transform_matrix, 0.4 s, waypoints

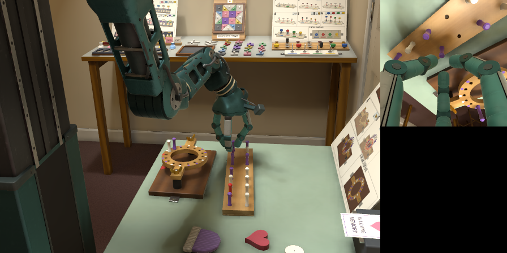R 216 415 80, -1 0 -100, -88 -47 1, 20, tips 0 -18 152, 15 9 152, -16 9 152. Base. Camera 336 -643 595, -19 90 -40, 98 19 -5
matrix: 0.470 -0.883 -0.010 0.216 -0.883 -0.470 -0.001 0.415 -0.004 0.010 -1.000 0.080; gripper: 0.020; thumb: 0.000 -0.018 0.152; index: 0.015 0.009 0.152; middle: -0.016 0.009 0.152
base: 0.000 0.000 0.000

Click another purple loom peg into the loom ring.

matrix: 0.454 -0.891 -0.001 0.222 -0.891 -0.454 0.002 0.416 -0.003 0.000 -1.000 0.067; thumb: 0.000 -0.019 0.152; index: 0.016 0.009 0.152; middle: -0.017 0.009 0.153
